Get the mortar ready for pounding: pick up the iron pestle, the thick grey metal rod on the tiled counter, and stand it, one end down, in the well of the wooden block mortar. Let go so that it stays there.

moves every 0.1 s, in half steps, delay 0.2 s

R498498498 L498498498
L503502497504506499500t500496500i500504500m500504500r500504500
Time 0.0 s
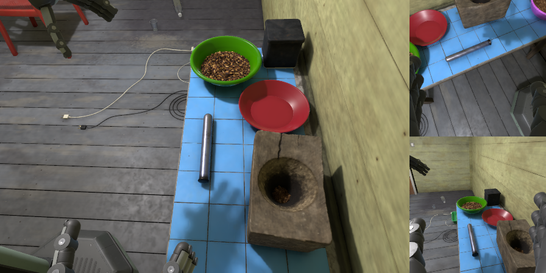C556 R473579266525507596596491475126t500425645i523574647m500574647r477574647e410627178 L428590387561573469448507415126t500576645i523426647m500426647r477426647e313562400

L509508496512514494500t500492500i500508500m500508500r500508500
L520516492521524490500t500490500i500510500m500510500r500510500
L529524488529534488500t500489500i500510500m500510500r500510500
L538530486538544488500t500491500i500510500m500510500r500510500
L542532487540550486500t500492500i500511500m500511500r500511500
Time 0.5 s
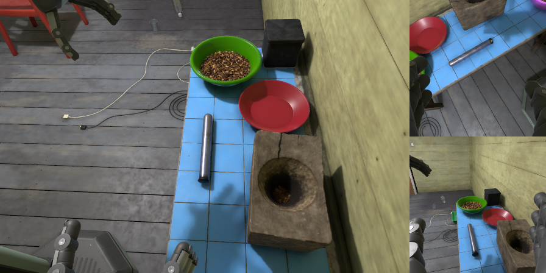C556 R473579266525508596596491475126t500425645i523574647m500574647r477574647e410627178 L432593386560574469437519424114t500567645i523435647m500435647r477435647e315562401

L542536487540550486500t500494500i500511500m500511500r500511500
L540536488540550488500t500494500i500511500m500511500r500511500
L538534486540552488500t500494500i500511500m500511500r500511500
L540534486540554488500t500493499i500511500m500511500r500511500
L540536486537554490500t500492499i500512500m500512500r500512500
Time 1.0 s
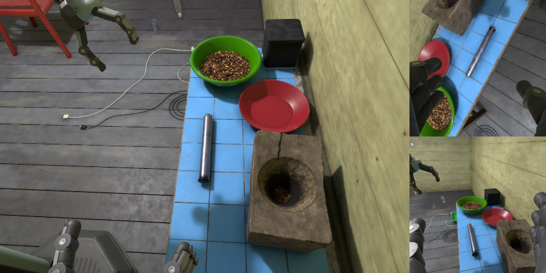C556 R473579266525508596596491475126t500425645i523574647m500574647r477574647e410627178 L443603383554578470416547472088t500557646i523451647m500451647r477451647e327559406

L540536486537552490500t500491500i500505500m500505500r500505500e566510517
L540536488537554490500t500490500i500505500m500505500r500505500
R496498499 L538536488535556491500t500490500
L538538488533556491500t500490500
L538538486533556491500t500494499i500505499m500505499r500505499
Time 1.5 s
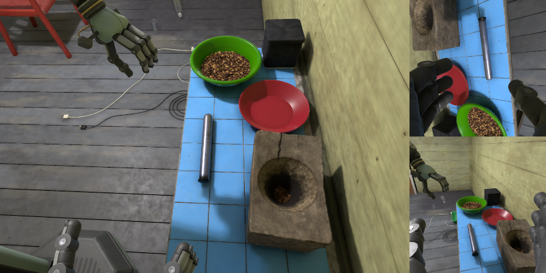C556 R474579266525508596596491475126t500425645i523574647m500574647r477574647e410627178 L455613380547583471423555532066t500546645i523462647m500462647r477462647e345559411

L536538487532556493500t500500499i500501500m500501500r500501500
L538538488532560493500t500498500
L538538488530560492500t500498500
L536540487528558494500i500499500m500499500r500499500
R497498497 L534540487526558495500
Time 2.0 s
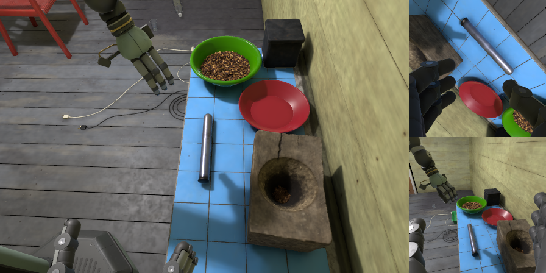C556 R473579266525508596596491475126t500425645i523574647m500574647r477574647e410627178 L465624377538588473459542581057t500540645i523465647m500465647r477465647e363566412

L534540487526560496500
L533542489526562496500e566526482
L531542489524562495500e564520480
L531542489521562497500e563512477
L527546490521560499500e559500476
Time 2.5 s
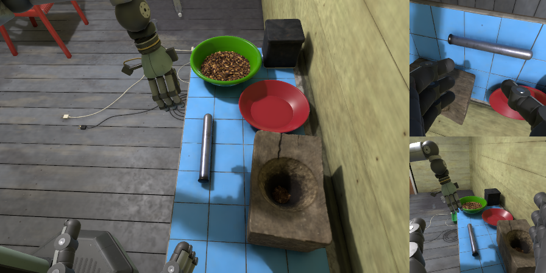C556 R473579266525508596596491475126t500425645i523574647m500574647r477574647e410627178 L475636374528593476513521597056t500538645i523464647m500464647r477464647e382575409

L529544490519562496500e559490476
L529546490517564498500e562490471
L527546490515564497500e562486471
L525548489515564499500e563480465
L522548493515564499500e564490463
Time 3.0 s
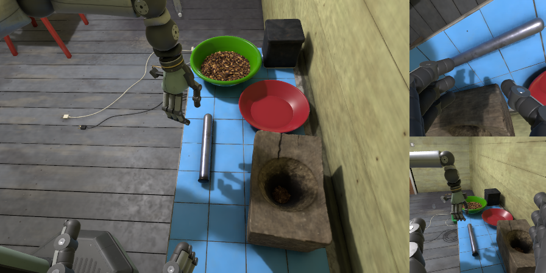C556 R473579266525508596596491475126t500425645i523574647m500574647r477574647e410627178 L484649372517596479565505575056t500538645i523464647m500464647r477464647e398575402

L520548492513566499500e559502458
L518552494510566500500e561510454
L516552493510564502500
L513554495508558502500
L512558494504548501500
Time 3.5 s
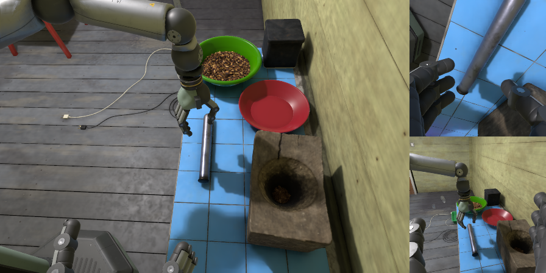C556 R473580266525508596596491475126t500425645i523574647m500574647r477574647e410627178 L490664370505598483597499524056t500538645i523464647m500464647r477464647e413573392

L505556497502532500500
L503546497502514500500
L498528498
L497512497
hold
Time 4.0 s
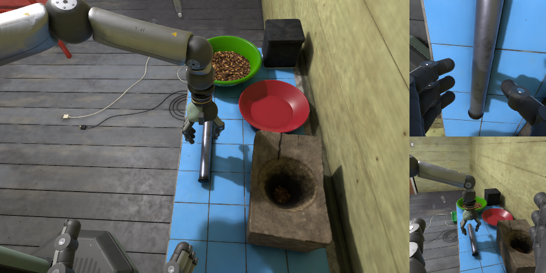C556 R473579266525508596596491475126t500425645i523574647m500574647r477574647e410627178 L492678370498599486600501493056t500538645i523464647m500464647r477464647e423578382

hold
L498496500
hold
L498498498
L504506493
L507518489500502500500
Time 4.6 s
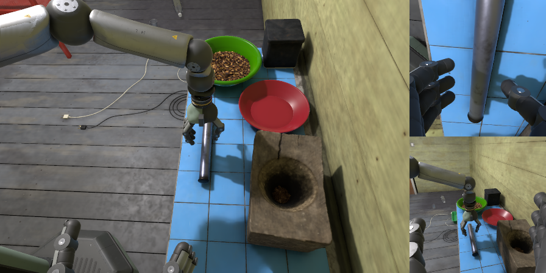C556 R473579266525508596596491475126t500425645i523574647m500574647r477574647e410627178 L492679370499599486600501494056t500538645i523464647m500464647r477464647e424579381

L506536491
L503548495t500498500i500502500m500502500r500502500
L498544498t500495500i500505500m500505500r500505500
L496534499
L496520499t500495500i500505500m500505500r500505500
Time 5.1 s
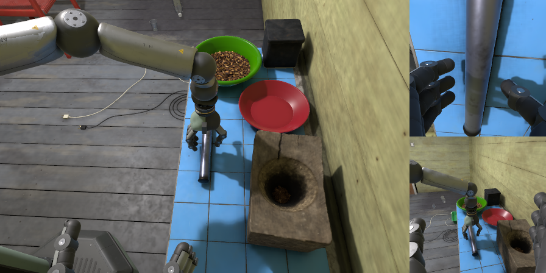C556 R473579266525508596596491475126t500425645i523574647m500574647r477574647e410627178 L494688368498599485600501493055t500537645i523465647m500465647r477465647e427584376

L498510498t500495500i500505500m500505500r500505500
L498502498i500502500m500502500r500502500
Lt500488498i500508499m500507499r500507499
Lt500479493i500513497m500511497r500511497
Lt500479493i500514497m500512497r500512497
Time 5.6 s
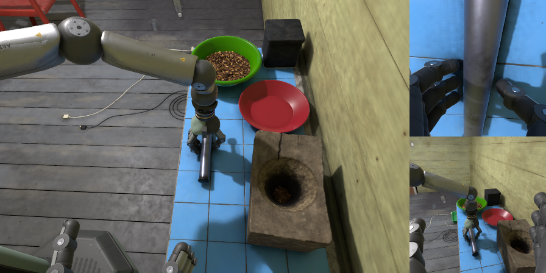C556 R473579266525507596596491475126t500425645i523574647m500574647r477574647e410627178 L494692368498599486600501493042t500531645i523469647m500471647r477471647e428587374

Lt500479492i500514497m500513497r500513497
Lt500480492m500513497r500513497
Lt500478492i500511498m500514497r500514497
Lt500478491i500511497
L498494500
L498490500r500514496
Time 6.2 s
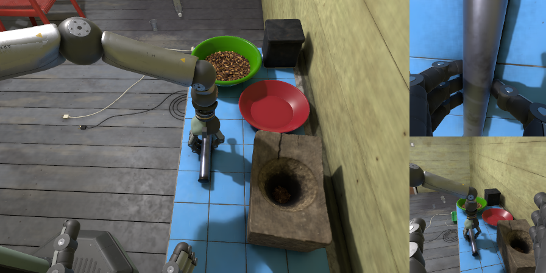C556 R473579266525508596596491475126t500425645i523574647m500574647r477574647e410627178 L494692368498599486600501493027t500522643i523478645m500478646r477477646e428587374

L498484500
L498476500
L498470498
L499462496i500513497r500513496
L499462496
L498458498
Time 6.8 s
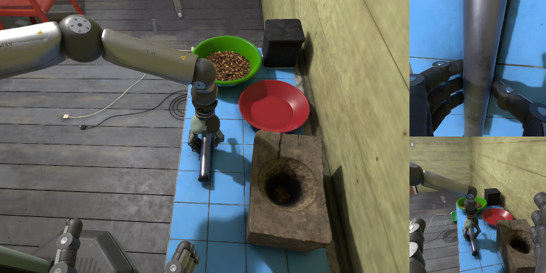C556 R474580267525508596597491475126t500425645i523574647m500574647r477574647e410627178 L494691368498599486600501493027t500522643i523478646m500477647r477478646e427586376

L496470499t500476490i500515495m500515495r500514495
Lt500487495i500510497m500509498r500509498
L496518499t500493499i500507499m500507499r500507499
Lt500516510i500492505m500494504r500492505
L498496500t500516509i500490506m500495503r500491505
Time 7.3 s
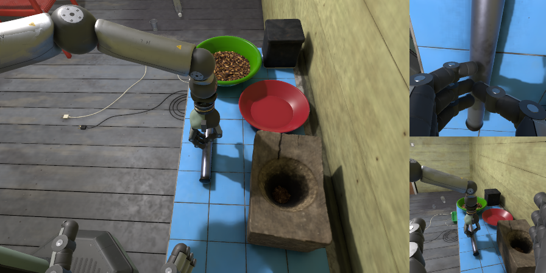C556 R473579266525507596596491475126t500425645i523574647m500574647r477574647e410627178 L494684368499599485600500493000t500502635i523492642m500489643r477491642e426583377

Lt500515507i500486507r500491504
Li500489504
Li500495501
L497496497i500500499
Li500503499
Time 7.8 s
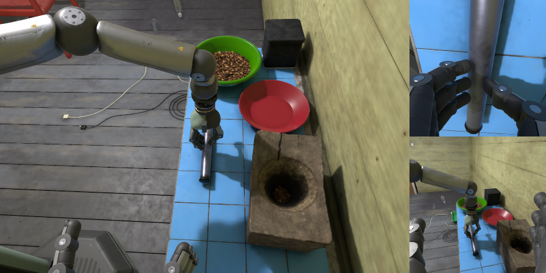C556 R474580266525508596596491475126t500425645i523574647m500574647r477574647e410627178 L494685368498599486600501493013t500516644i523483647m500485647r477485647e427583377

Lt500503500i500500499m500497500r500497500
Lt500506500i500496500m500494500r500494500
Lt500510500i500492500m500491500r500491500
Lt500512500i500489500m500489500r500489500
Li500491500m500491500r500491500
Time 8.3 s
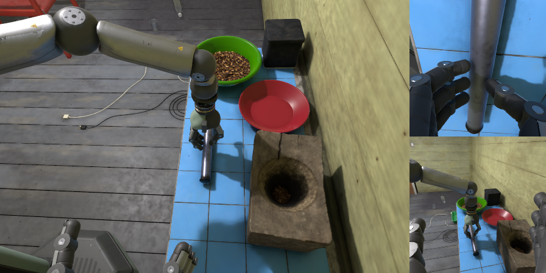C556 R473579266525508596596491475126t500425645i523574647m500574647r477574647e410627178 L494685368498599485600501493019t500519645i523482647m500482647r477482647e427583377

Lm500494500
hold
hold
L498500498
L500510498506500499500
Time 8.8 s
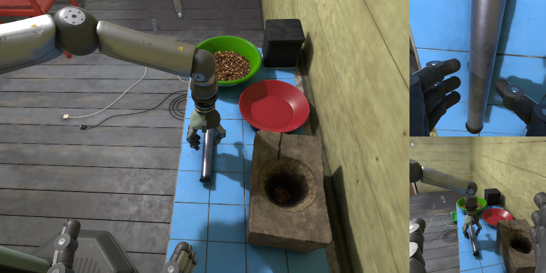C556 R473579266525508596596491475126t500425645i523574647m500574647r477574647e410627178 L494685368498599485600501493042t500530645i523471647m500471647r477471647e427583377

L502518498511500498500
L500524498513500499500
L500526498511500498500i500501500m500501500r500501500
L498522498t500496499i500502499m500502499r500503499
L496514501502500498500t500499500i500501500m500501500r500501500
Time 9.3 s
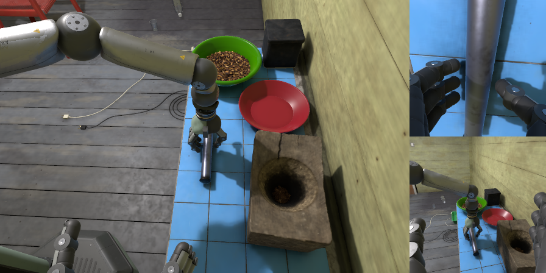C556 R473579266525508596596491475126t500425645i523574647m500574647r477574647e410627178 L495690368499600492600501493042t500531645i523471647m500471647r477471647e428585375

Lt500496500i500502500m500502500r500502500
Lt500501500i500500501m500500501r500499500
Lt500500501r500501500
Lt500498500i500503500m500503500r500504500
Lt500494500i500507500m500507499r500507500
Lt500490500i500510500m500511499r500510500
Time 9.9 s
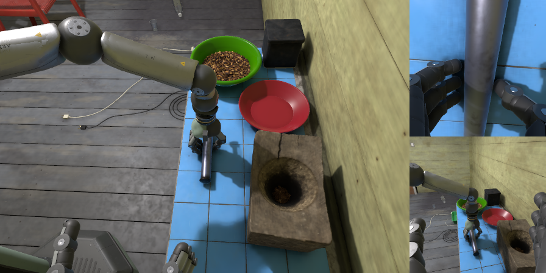C556 R473579266525508596596491475126t500425645i523574647m500574647r477574647e410627178 L495692368499600494600500493039t500529645i523472646m500472647r477473647e428587374

L498500498t500490500i500511500m500505500r500505500
Lt500501500i500504500m500499500r500500499
L500500498t500494498m500504499r500505499
Lt500483493i500507497m500510496r500511496
Lt500474488i500512496m500515495r500516495
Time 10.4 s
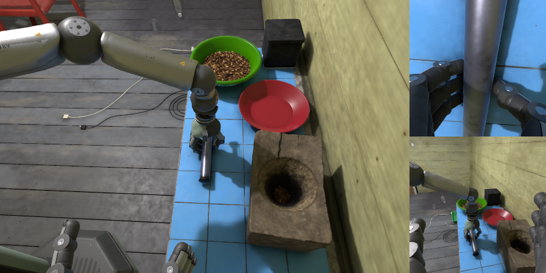C556 R473579266525507596596491475126t500425645i523574647m500574647r477574647e410627178 L495692368499600495600500493029t500524645i523478647m500477647r477477647e428587374

Lt500474488i500514496m500515495r500516495
Lm500516495r500517494
L500496498
L500494498
L500490498m500515495
L500484498
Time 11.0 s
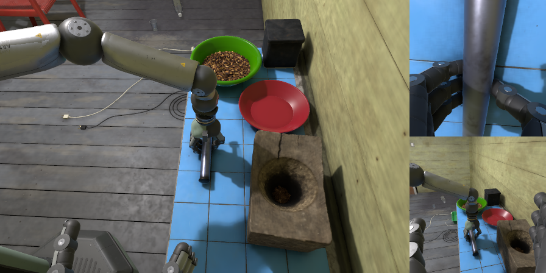C556 R473579266525508596596491475126t500425645i523574647m500574647r477574647e410627178 L494693368499600495600501493025t500521644i523479646m500479646r477479647e428587373

L500478498
L500472498
L500468498
L499468496
L497474495r500516495
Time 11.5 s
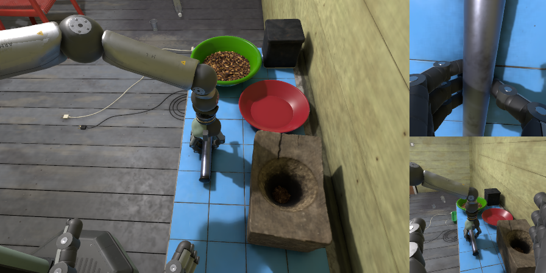C556 R474580266525508596596491475126t500425645i523574647m500574647r477574647e410627178 L495692368499600494600500493025t500521644i523479646m500479647r477479647e428586375

L497470497
hold
hold
L497476497502500498500
L499464496503502495500
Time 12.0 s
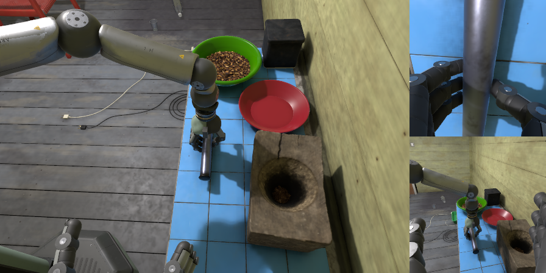C556 R474579266525508596596491475126t500425645i523574647m500574647r477574647e410627178 L495688368500600494600500493025t500521644i523479647m500479647r477479647e427584376

L501448494504504493500
L501440494504504491500
L508430492505504487500
L511420488508506483500
L520406484511510480500
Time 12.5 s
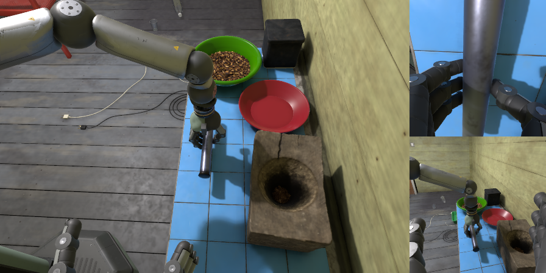C556 R474579266525508596597491475126t500425645i523574647m500574647r477574647e410627178 L496681368505600497599495491025t500521644i523479647m500479647r477479647e424580381

L526398483513512478500
L533396479515512481500
L541398474515514479500
L550404470515514479500
L554410471517514481500
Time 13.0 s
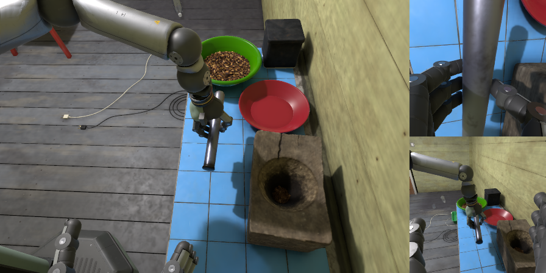C556 R473579266525508596596491475126t500425645i523574647m500574647r477574647e410627178 L503660365522597506596479481025t500521644i523478647m500478647r477478647e420570386

L560414468517516481500e533468462
L565422465517516481500e532468458
L570428462515514481500e535474453
L570436462514514483500e541482446
L572444463514514485500e540488441
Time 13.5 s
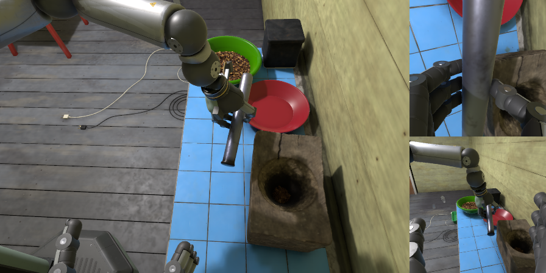C556 R474580266525508596596491475126t500425645i523574647m500574647r477574647e410627178 L520640358541590515587467463025t500521644i523478647m500478647r477478647e425562380

R495498497 L570452462513514487500e539486435
L568462462511512488500e538490431
L566470462509510488500
L562480463508508490500
L557490466508506492500
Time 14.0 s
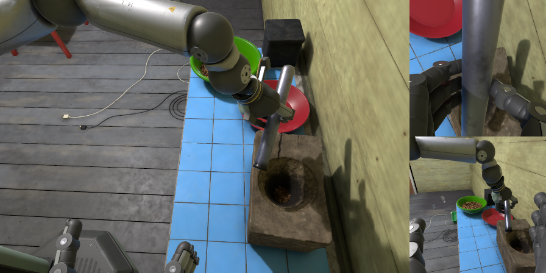C556 R474580266525508596596491475126t500425645i523574647m500574647r477574647e410627178 L541629348554582519577461449025t500520644i523478647m500478647r477478648e434559365

L544508467506506493500
L527528469506508493500
L508544473508510492500
L495552478510512492500
L489554483510514492500
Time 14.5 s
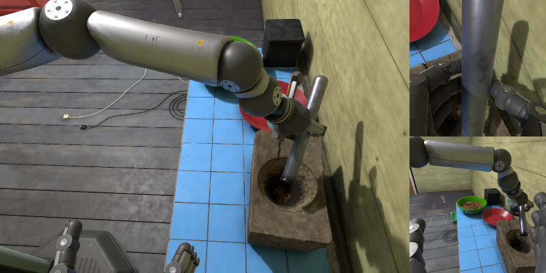C556 R474580266525508596596491475126t500425645i523574647m500574647r477574647e410627178 L556633339561577519570460441025t500520644i523478647m500478647r477478648e441564348

L491550484510516490500
L494538482515520487500
L496526481517522487500
L498510481522524486500
L498500481523524487500
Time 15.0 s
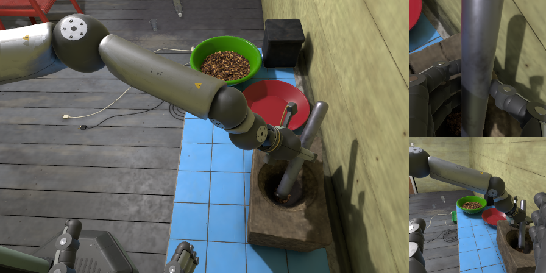C556 R474580266525508596596491475126t500425645i523574647m500574647r477574647e410627178 L557650334570570518557461428025t500520644i523478647m500478647r477478648e441572351

L497494479527522488500
L497490477530520486500
L494488474530516486500
L490490473530512484500t500480491i500512495m500514495r500515494e504516484
L486492472531508482500t500483493i500510496m500512496r500513495e503526486
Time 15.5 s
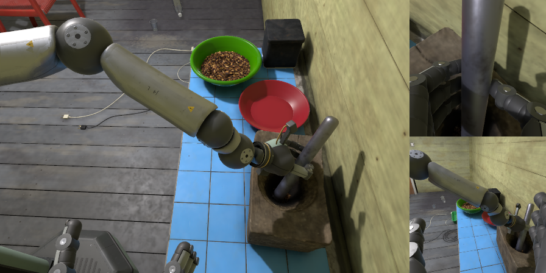C556 R474580266525508596596491475126t500425645i523574647m500574647r477574647e410627178 L558654329581557517536475410025t500520644i523478647m500478647r477478648e441574351

L482500478532504478500t500488496i500507498m500508497r500509497e502538480
L480498479526502477500t500496499i500503500m500503500r500503500e503528478
L475496482519500478500t500501500i500500501m500499500r500499500
L476498486514500483500
L480504489508502490500t500499499e502518490
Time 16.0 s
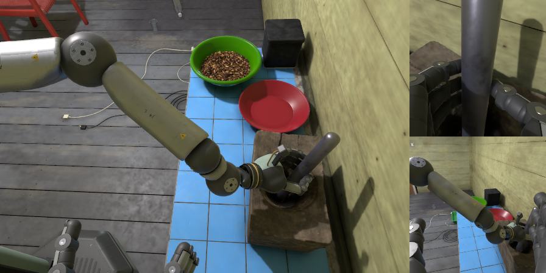C556 R474579266525507596596491475126t500425645i523574647m500574647r477574647e409627178 L556653323590536524527495404025t500521644i523477647m500478647r477478647e441579348

Li500502499r500501500e501516496
L490508500502500500500
L494502501i500502499m500502500r500501500
Lt500501501
Lr500501499
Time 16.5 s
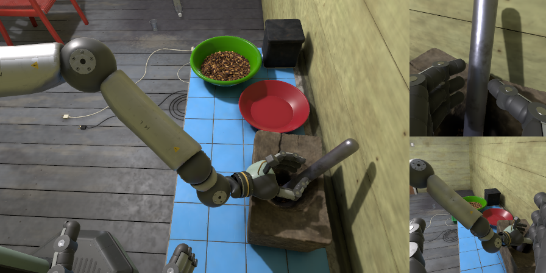C556 R473580266525507596596491475126t500425645i523574647m500574647r477574647e410628178 L554653321593525526527499404027t500521644i523477647m500476647r477477647e442580347

Lt500502501
hold
hold
R498500500
R498504500
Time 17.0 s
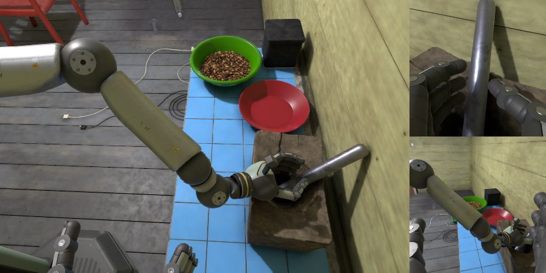C556 R473580266525507596596491475126t500425645i523574647m500574647r477574647e410628178 L553653321593525526527499404027t500522644i523478647m500478647r477478647e442581346

R498512500e500510500 L498496500e500510502
R496518499e502520500 Le499514506
R496524501e502526500 Le498514508
R498526502e502528500 L500494502e498514508
R498532500e502532500 Le498518510
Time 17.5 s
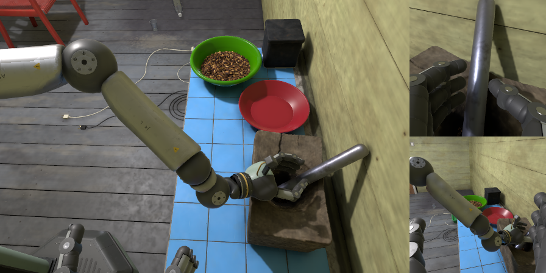C556 R473583266525507596596491475126t500425645i523574647m500574647r477574647e410630178 L553654321593525526527499404027t500522644i523478647m500478647r477478647e441582347

R498536500e502538500 Le498520510
R498538500e502540500 Le498520510
R498540500e502540500 Le498522510
R498540500e502540500 Le498522510
R496536499e502538500 Le498524508
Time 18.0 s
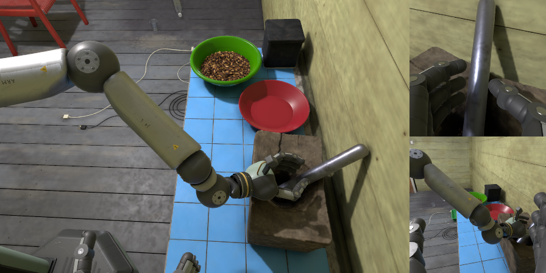C556 R473593266525507596596491475126t500425645i523574647m500574647r477574647e410640178 L553653321593525526527499404027t500522644i523478647m500478647r477478647e441586351

R496534499e502538500 L498498500e498524508
R498532502e502534500 Le499522506
R498528502e502528500 Le500518502
R498522500e502524500 Le500516502
R498516500e502518500 L498500500
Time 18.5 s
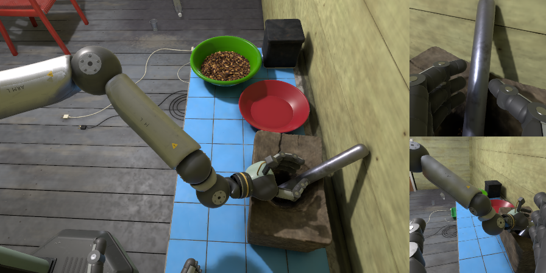C556 R473603266525507596596491475126t500425645i523574647m500574647r477574647e410650178 L553653321593525526527499404027t500522644i523478647m500478647r477478647e440591355

R498510500e502512502 L498500500
R498504500
hold
hold
hold
L506492501499500504500t500504500i500497500m500497499r500497500
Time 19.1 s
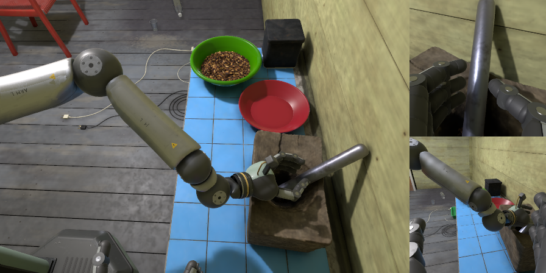C556 R473607266525507596596491475126t500425645i523574647m500574647r477574647e410655178 L553653321593525526527499404027t500522644i523478647m500478647r477478647e439593356

L514486503498502510500t500508500i500494500m500494499r500494500
L529478507496504516500t500510501i500491500m500491500r500491500
L542474512495504521500m500493500r500493500
L552474514492504525500
L556482515492506525500t500502500
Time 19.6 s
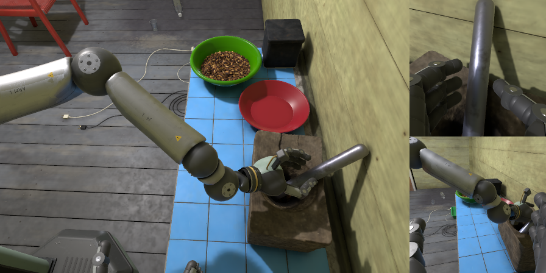C556 R473607266525507596596491475126t500425645i523574647m500574647r477574647e410655178 L558651322591534524525500403040t500529645i523472647m500472647r477472647e439592355

L557490513495506523500
L549498511495504521500
L541502509496502516500
L533506509498502508500t500498500i500501500m500501500r500501500
L523506507t500497499
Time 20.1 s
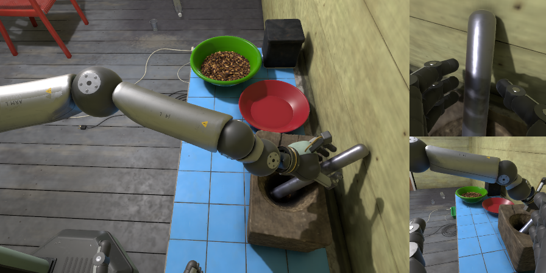C556 R473607266525508596596491475126t500425645i523574647m500574647r477574647e410655178 L573648325582554518521500402046t500532645i523469647m500469647r477469647e443593341

L511504507t500493498i500503499m500503499r500503499
L499500504t500499500i500502500m500502500r500502500
Lm500501500
hold
Lt500499500
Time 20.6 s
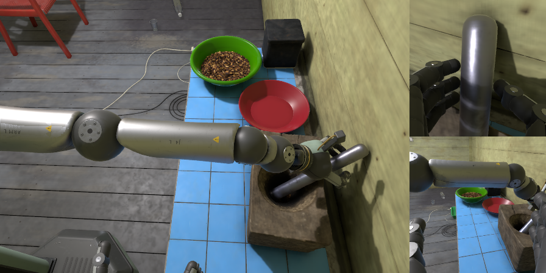C556 R473607266525507596596491475126t500425645i523574647m500574647r477574647e410655178 L579651326581556516520500402040t500529644i523471646m500471646r477471646e445602322

Lt500496500i500504500m500504500r500504500
Lt500492500i500507500m500507500r500507500
Lt500489500i500510500m500510500r500510500
Lt500488500i500512500m500511500r500512500
Lt500488500i500512500m500511500r500512500
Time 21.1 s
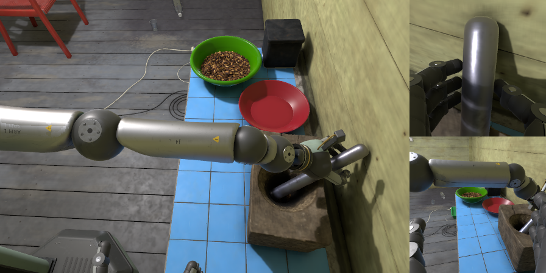C556 R473607266525507596596491475126t500425645i523574647m500574647r477574647e410655178 L579650326581556517520500402033t500526645i523475647m500475646r477475647e445602322

Lt500499500i500501500m500499500r500500499
Lt500492496i500504497m500501498r500501498
Lt500483491i500509495m500505497r500505497
Lt500477487i500513494m500511496r500510496
Lt500479489i500514495
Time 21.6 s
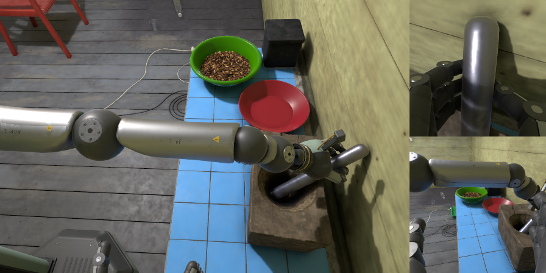C556 R473607266525507596596491475126t500425645i523574647m500574647r477574647e410655178 L579651326581556517520500402016t500517645i523481647m500483645r477484645e445602322

L487494501t500480490i500518494m500511497r500508498
L484490500t500484493i500518494r500505499
L480482500500500498500t500488495i500516494m500509497r500505499
L474478496501500496500r500506498
L468474495503500495500t500488495i500513496m500509497
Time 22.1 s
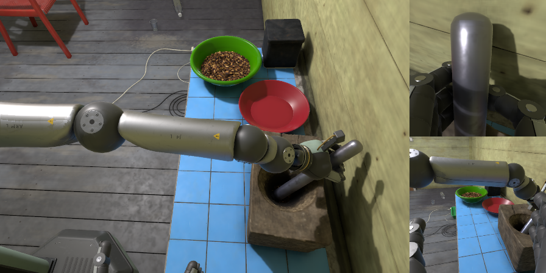C556 R474607266525507596596491475126t500425645i523574647m500574647r477574647e410655178 L578651326581556517521499402000t500505639i523489645m500491644r477494642e445600325

L464472494504502493500i500511496r500506498
L463472490502502490500i500510497m500509497e486482560
L461474489503500488500t500489496i500508498m500507498
L459476491503500486500t500491497i500506499
L459478489504500484500t500493498i500504499m500506498
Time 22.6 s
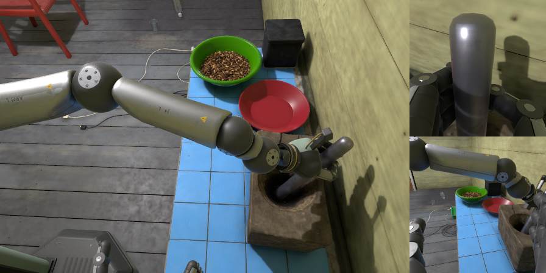C556 R473607266525507596596491475126t500425645i523574647m500574647r477574647e410655178 L572645325585550518521499402000t500505641i523493644m500492644r477495643e443592344

L459480489506500481500t500495499i500503500m500505499r500505499
L460482487507502479500t500499500i500501500m500503499r500503499
L459484489505502479500t500501501i500499501m500502499r500502499
L463486492505500477500t500502501i500498501m500500499r500501500
L465488490505500477500t500503501i500496501m500499500r500499500
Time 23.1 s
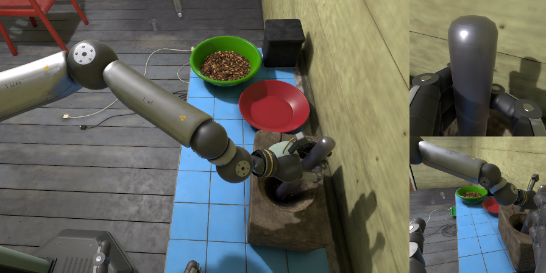C556 R473607266525507596596491475126t500425645i523574647m500574647r477574647e410655178 L563640323592534519520500402000t500506643i523493645m500491646r477494644e438589356

L469490491505500479500t500503501i500497501m500498501r500498501
L475492492504500482500
R496498499 L480494496503500486500r500498501
L484496496502500490500
L488496497502500492500
